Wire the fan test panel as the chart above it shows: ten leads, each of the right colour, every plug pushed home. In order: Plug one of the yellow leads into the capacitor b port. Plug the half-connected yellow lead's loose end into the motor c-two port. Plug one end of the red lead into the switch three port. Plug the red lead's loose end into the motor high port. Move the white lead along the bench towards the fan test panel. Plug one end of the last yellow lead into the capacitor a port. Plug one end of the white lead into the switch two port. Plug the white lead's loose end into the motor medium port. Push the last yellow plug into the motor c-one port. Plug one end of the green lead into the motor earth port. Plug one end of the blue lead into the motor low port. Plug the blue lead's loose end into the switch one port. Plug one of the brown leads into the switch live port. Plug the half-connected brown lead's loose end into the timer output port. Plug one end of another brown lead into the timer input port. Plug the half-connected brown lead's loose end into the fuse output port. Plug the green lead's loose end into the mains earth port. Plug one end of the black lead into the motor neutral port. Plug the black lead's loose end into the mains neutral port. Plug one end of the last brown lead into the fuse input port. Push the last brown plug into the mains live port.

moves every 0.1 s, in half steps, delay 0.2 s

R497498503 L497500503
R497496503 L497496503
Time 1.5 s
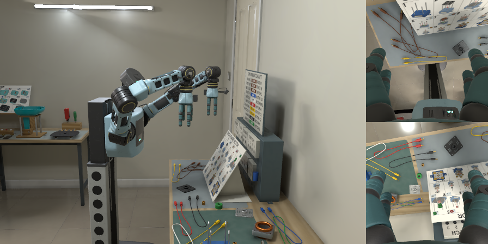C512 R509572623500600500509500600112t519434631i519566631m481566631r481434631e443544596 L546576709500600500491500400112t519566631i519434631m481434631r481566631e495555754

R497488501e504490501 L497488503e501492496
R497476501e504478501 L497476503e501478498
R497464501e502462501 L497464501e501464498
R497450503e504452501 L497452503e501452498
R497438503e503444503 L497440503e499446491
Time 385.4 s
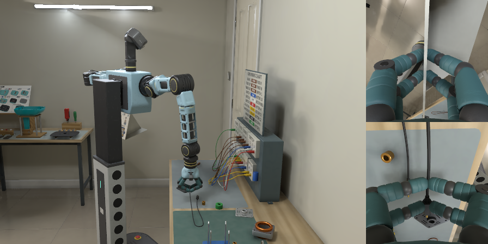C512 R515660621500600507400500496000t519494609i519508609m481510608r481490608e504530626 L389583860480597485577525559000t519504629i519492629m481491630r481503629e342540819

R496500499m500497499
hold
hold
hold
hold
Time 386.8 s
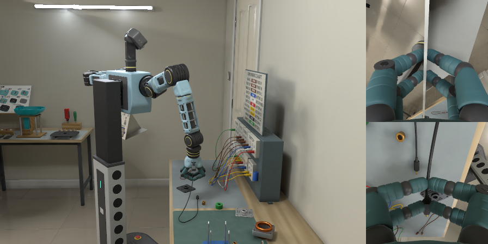C512 R520640626500597524400500497000t519494609i519508609m481510608r481490608e495513626 L389583860480597485577525559000t519504629i519492629m481491630r481503629e342540820

R535334539527506502500
R535332539525506501500i500495497
R531338537523506502500
R523374530519504501500
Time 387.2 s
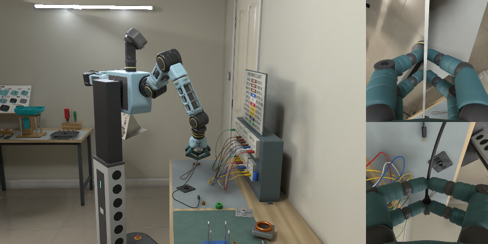C512 R526614632500592538400501500000t519494609i519508609m481510608r481490608e486498632 L389583860480597485577525559000t519504629i519492629m481491630r481503629e342540820

R516414521
R510448512t500503498
R510462508506502500500e475496497
R505464515510500502500e434532458
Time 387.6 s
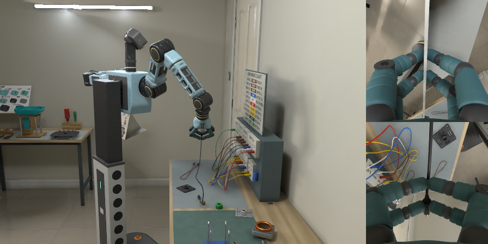C512 R529594637501589546400500502000t519494609i519508609m481510608r481490608e480491637 L388583861480597485577525559000t519504629i519492629m481491630r481503629e342540820

R504466512e385592414
R506470507504502500500e371636401
R507472498e393646415
R510474497500504500500e432628443
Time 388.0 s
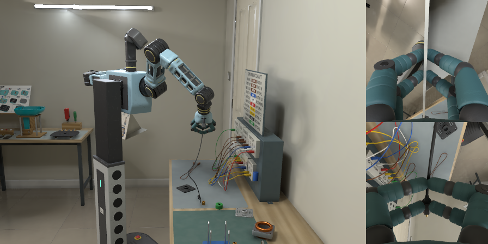C512 R530588640500587550400500502000t519494609i519508609m481510608r481490608e466501627 L389583861480597484577525559000t519504629i519492629m481491630r481503629e342540820

R510472502e459588468
R515460512502504501500e479558482
R521424529506508500500e488532491
R531388550511516500500e494510498
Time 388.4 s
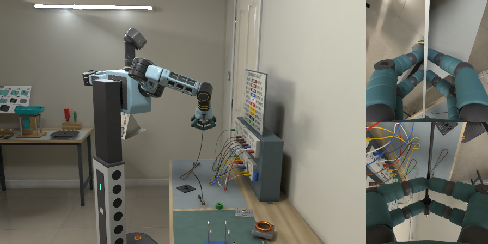C512 R531584640502587550400500504000t519494609i519508609m481510608r481490608e457518620 L388583860480597485577525559000t519504629i519492629m481491630r481503629e342540819

R537372572511526498500e499510497
R540380592511536498500r500503498e505526491
R544414612507548498500m500496498e509542486
R544456627502558501500t500504497i500494496m500496497r500504497e518534487
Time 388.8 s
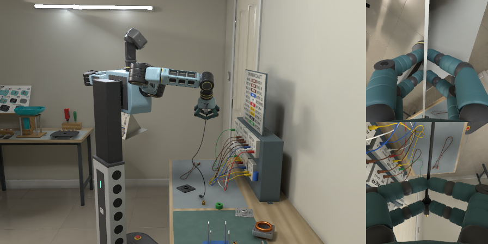C512 R536567648507585553401500513000t519494609i519508609m481510608r481490608e456520619 L389583860480597485577525559000t519504629i519492629m481491630r481503629e342540820

R542502635495564502500i500493496m500495497r500505497e526504495
R536540637490566505500t500505496i500493495m500495496r500505496
R529570635486564508500i500492495m500494496r500506496
R520594629486558510500i500492494
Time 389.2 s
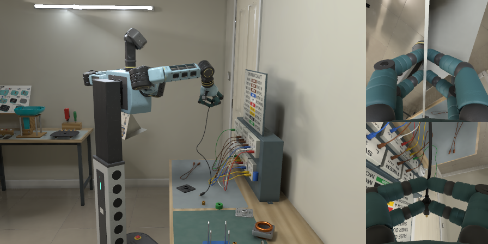C512 R544561667522586547410500543000t519494609i519508609m481509608r481490608e460522618 L389583860480597485577525559000t519504629i519492629m481491630r481503629e342540819

R516610619484552513500t500506496i500491494m500493495r500507495e622428533
R509624612486548516500r500508495e654454540
R506632605487544519500t500506495i500490493m500492494r500508494e678494545
R502636603487544519500e690550545
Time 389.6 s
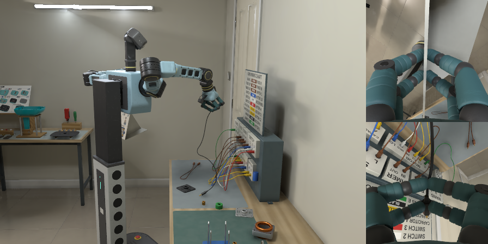C512 R548575687529591529428501570000t519495609i519507609m481509608r481490608e478510623 L388583861480597485577525559000t519504629i519492629m481491630r481503629e342540819

R499638600488544521500
R495638599488546521500
R492638597490548522500
R489640594492550522500
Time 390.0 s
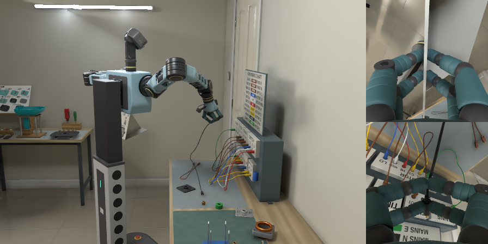C512 R549596703524596514446501584000t519495609i519507609m481509608r481490608e508524630 L389583861480597485577525559000t519504629i519492629m481491630r481503629e342540819

R482640594494552523500
R480642595494550521500e526700614
R482644596495546519500
R497642593494540515500
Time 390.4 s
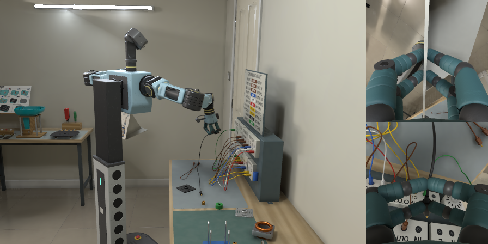C512 R548618717514599505471499596000t519495609i519507609m481509608r481490608e519563644 L389583860480597485577525559000t519504629i519492629m481491630r481503629e342540819

R535636577497530509500
R574622560499518504500
R608596536
R619568519
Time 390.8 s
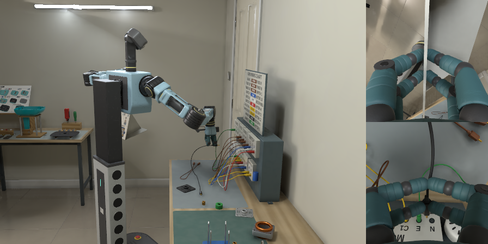C512 R551640731506600500492501600000t519495609i519507609m481509608r481490608e520580662 L389583861480597485577525559000t519504629i519492629m481491630r481503629e342540819

R606540507503500499500
R580522502
R547510500
Rr500508495
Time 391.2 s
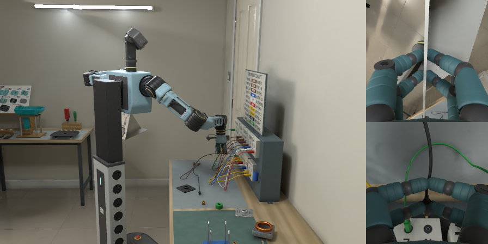C512 R568650735505600499495501600000t519495609i519507609m481509608r481490608e523581675 L389583861480597485577525559000t519504629i519492629m481491630r481503629e342540819

R505502498
hold
hold
hold
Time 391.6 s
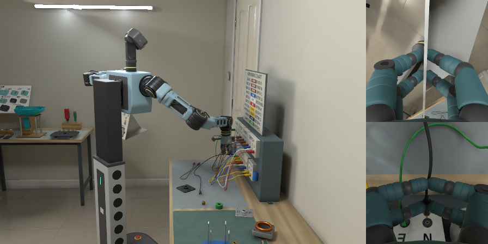C512 R573651736505600500495500600000t519495609i519507609m481509608r481490608e523581676 L389583861480597485577525559000t519504629i519492629m481491630r481503629e342540819

hold
hold
R500500496
hold
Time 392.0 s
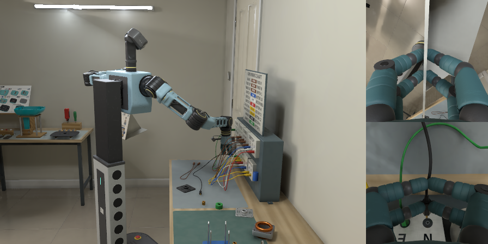C512 R573651736505600500495500600000t519495609i519507609m481509608r481490608e523581676 L389583861480597484577525559000t519504629i519492629m481491630r481503629e342540819

hold
hold
hold
hold
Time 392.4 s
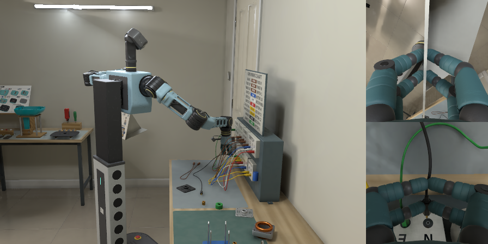C512 R573651735505600500495500600000t519495609i519507609m481509608r481490608e523581676 L389583861480597484577525559000t519504629i519492629m481491630r481503629e342540819

R503500499
R506500500501500498500
R510498502500500496500
R512498502500498494500
R513498500
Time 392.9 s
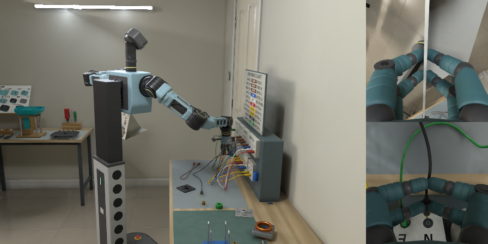C512 R573651736506600500495500600000t519495609i519507609m481509608r481490608e523581677 L389583861480597484577525559000t519504629i519492629m481491630r481503629e342540819

R515498499
R516498497
R516498497
R516500497
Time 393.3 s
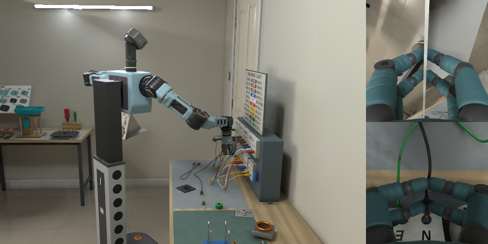C512 R576651736508600500494500600000t519495609i519507609m481509608r481490608e524581678 L389583861480597484577525559000t519504629i519492629m481491630r481503629e342540819

R515500499
R516500497
R518500498
R518498498
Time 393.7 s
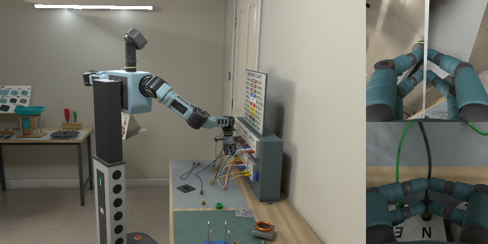C512 R578651736508600500494500600000t519495609i519507609m481509608r481490608e524580680 L388583861480597485577525559000t519504629i519492629m481491630r481503629e342540819

R520498499
R522500499
R518500498
hold
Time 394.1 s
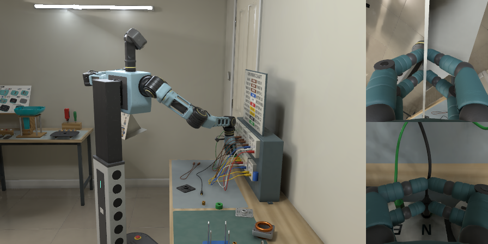C512 R580651736508600500494500600000t519495609i519507609m481509608r481490608e525580682 L388583861480597485577525559000t519504629i519492629m481491630r481503629e342540819

hold
hold
R503500497
R497500497t500503497i500493495m500495496r500506496
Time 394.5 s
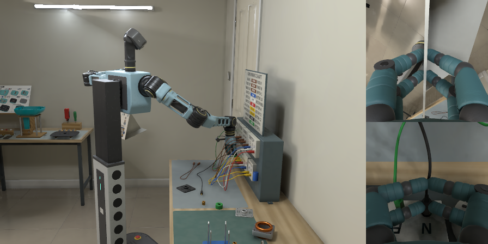C512 R580651736508600500494500600000t519495609i519507609m481509608r481490608e525580682 L388583861480597485577525559000t519504629i519492629m481491630r481503629e342540820

R494500498t500496499i500501498m500501499r500500498
R494496498t500490501i500508500m500506501r500495501
R494484498t500490501i500509500m500507501r500494501
R488468498t500492501i500508501m500507502r500494502
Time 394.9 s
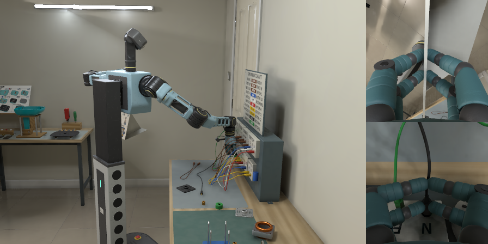C512 R580651736509600500494500600000t519493608i519508608m481510608r481489608e525580681 L389583861480597484577525559000t519504629i519492629m481491630r481503629e342540820

R457456495t500497500m500503501r500497501
R422454492t500495500i500506500m500506500r500494500
R381462488500498500500t500493500i500508500m500508500r500492500
R353472482500494500500m500507500
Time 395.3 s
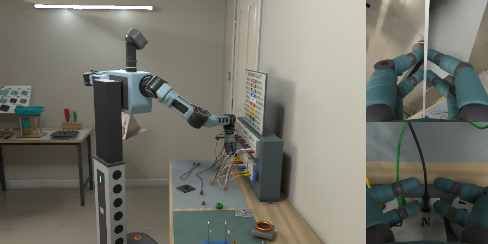C512 R577646736509600500494500600017t519484609i519516609m481516609r481484609e524580675 L389583861480597484577525559000t519504629i519492629m481491630r481503629e342540819

R344480467499478502500t500496500r500496500
R349482452500458504500
R368482436500434504500
R387482424499416504500
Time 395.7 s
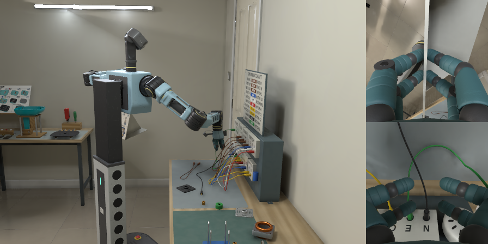C512 R555641733510599501488500599031t519477609i519523609m481523609r481477609e520579660 L389583861480597484577525559000t519504629i519492629m481491630r481503629e342540819

R411482413499402504500
R429482410499392504500
R445484407499386504500
R455484409499384504500
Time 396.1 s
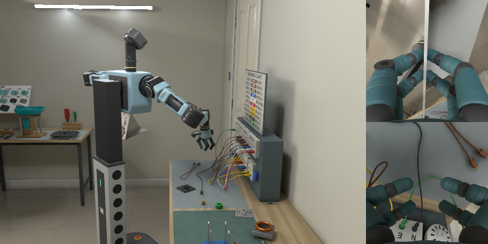C512 R538638722509600505446501584031t519476609i519524609m481524609r481476609e518567644 L389583861480597484577525559000t519504629i519492629m481491630r481503629e342540819

R466486408499382504500
R475488412499380502500
R483490415499380502500
R488494417499380502500
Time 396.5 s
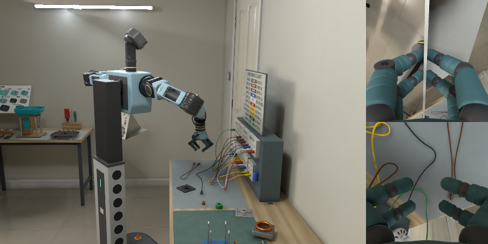C512 R531636708503600508406501535031t519476609i519524609m481524609r481476609e516548634 L389583861480597484577525559000t519504629i519492629m481491630r481503629e342540820

R494496419499380502500
R497498422500378500500
R500502425500378500500
R503504429500376500500
